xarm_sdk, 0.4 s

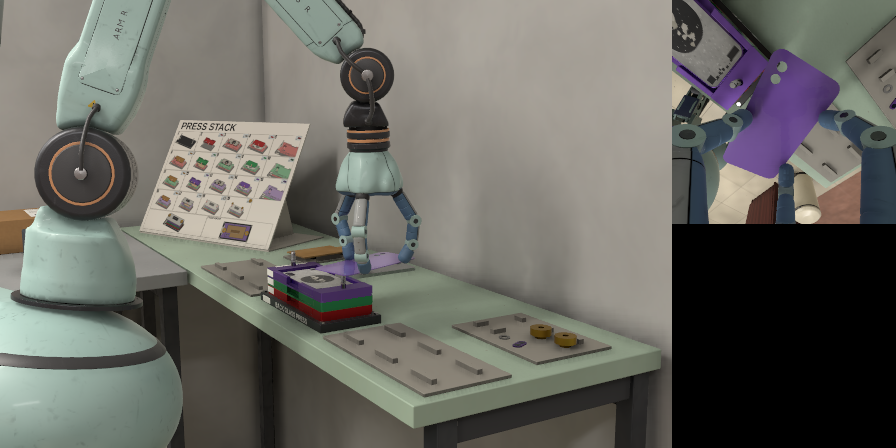R 251 -245 120, 2 -1 -100, -14 -99 1, 75, tips 0 -44 147, 39 25 147, -39 26 147. Base. Camera -693 -953 374, 76 62 -17, 63 -78 -2
arm.set_servo_cartesian([250.7, -245.3, 120.2, 179.7, -1.2, -8.1])
arm.set_gripper_position(451)
arm.move_thumb(0.0, -44.1, 146.9)
arm.move_index(38.7, 25.4, 147.1)
arm.move_middle(-39.0, 25.7, 147.0)
base.move(0.0, 0.0, 0.0)

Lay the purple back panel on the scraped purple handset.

arm.set_servo_cartesian([272.0, -199.7, 121.2, 178.6, -1.6, 16.3])
arm.set_gripper_position(364)
arm.move_thumb(0.0, -33.4, 145.0)
arm.move_index(38.5, 20.0, 146.9)
arm.move_middle(-38.1, 20.1, 146.9)
base.move(-0.1, 0.0, 0.0)
